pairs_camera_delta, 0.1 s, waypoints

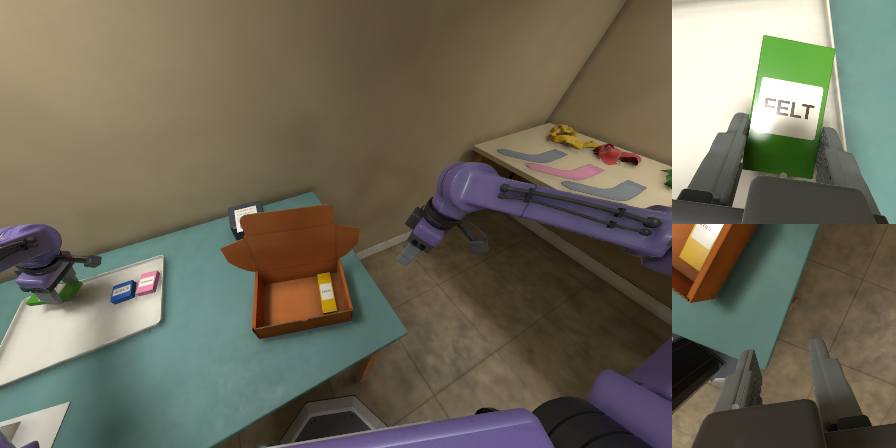R 170 68 535, -25 64 72, 54 -53 66, 40. L -756 181 618, -40 67 62, -15 -72 68, 54. Base. Camera 637, 0 -69 -72

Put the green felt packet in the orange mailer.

R: position x=+1 y=+0 z=+0 | L: position x=+142 y=+4 z=-32 rotation rx=-2.4 ry=+15.2 rz=+8.1 grip=-3 | base forward=+0 left=+0 turn_left=+0.0
